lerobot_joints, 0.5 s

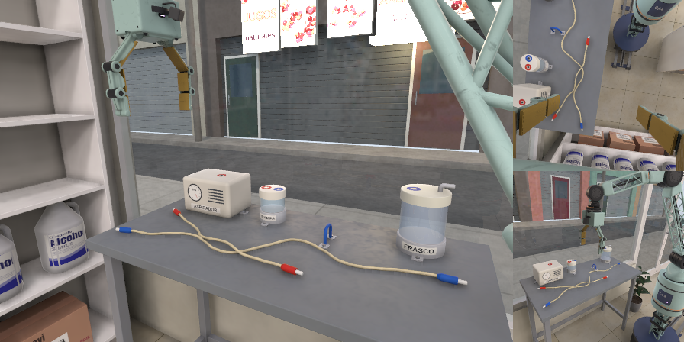R joints 27 26 86 0 69 -27, 723 -346 391, 0 0 -100, 0 100 0, 176. Torso joints 160. Base. Camera 155 188 435, 49 -84 -24, -87 -50 -3
{"j1.pos": 26.6, "j2.pos": 25.5, "j3.pos": 86.0, "j4.pos": -0.1, "j5.pos": 68.7, "j6.pos": -26.5, "grip.pos": 100, "t1.pos": 160.2, "forward.pos": 0.0, "left.pos": 0.0, "turn_left.pos": 0.0}

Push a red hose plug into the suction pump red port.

{"j1.pos": 26.6, "j2.pos": 25.5, "j3.pos": 86.0, "j4.pos": 0.0, "j5.pos": 68.5, "j6.pos": -26.6, "grip.pos": 100, "t1.pos": 160.2, "forward.pos": 18.5, "left.pos": 0.0, "turn_left.pos": 0.0}
